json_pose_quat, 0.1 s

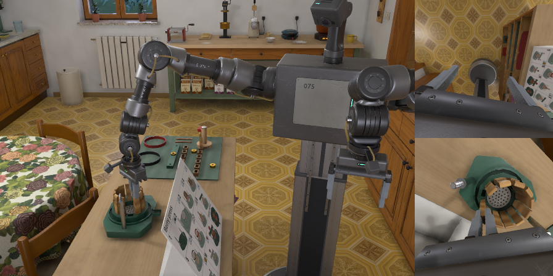R 372 -628 137, 0 0 -100, -48 -88 0, 8. L 539 107 380, 0 0 -100, 0 -100 0, 110. Base. Camera 1434 46 932, -85 -31 -42, -33 94 -2
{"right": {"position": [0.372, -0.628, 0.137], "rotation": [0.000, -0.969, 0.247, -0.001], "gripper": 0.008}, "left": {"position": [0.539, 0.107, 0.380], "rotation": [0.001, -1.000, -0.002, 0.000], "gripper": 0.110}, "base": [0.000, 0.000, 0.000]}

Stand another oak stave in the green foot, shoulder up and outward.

{"right": {"position": [0.372, -0.629, 0.133], "gripper": 0.000}, "left": {"position": [0.538, 0.107, 0.380]}}
